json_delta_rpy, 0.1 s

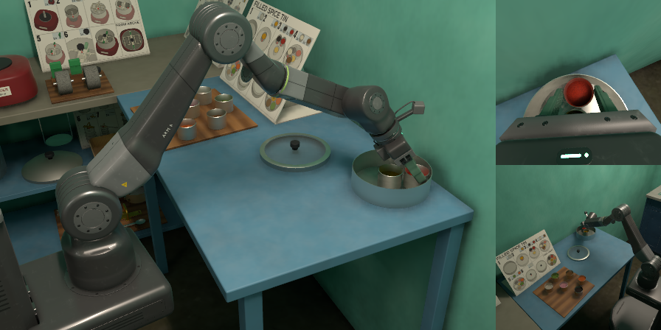R 778 -206 51, 52 -27 -81, -46 -89 0, 61. Base. Camera -105 -955 743, 42 74 -52, 86 -51 -4

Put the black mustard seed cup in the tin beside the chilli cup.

{"arm": {"position": {"x": -3.7, "y": 5.7, "z": 16.6}, "rotation": {"roll": 0.1, "pitch": 0.8, "yaw": 0.5}}}
